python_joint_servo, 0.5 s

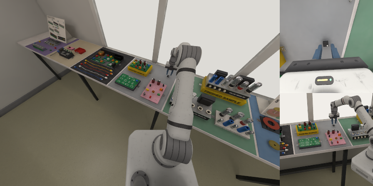R joints 12 54 68 0 58 9, 724 -147 46, 0 -1 -100, -37 -93 1, 29. Torso joints 521. Base. Head 0 53. Camera -2 150 682, 60 0 -80, 0 -100 0
arm.servo_j([0.217, 0.946, 1.182, -0.007, 1.016, 0.165])
arm.gripper.move(0.029)
torso.move(0.521)
base.move(0.000, 0.000, 0.000)
head.move(0.000, 0.924)

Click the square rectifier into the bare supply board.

arm.servo_j([0.214, 0.964, 1.183, -0.010, 0.994, 0.169])
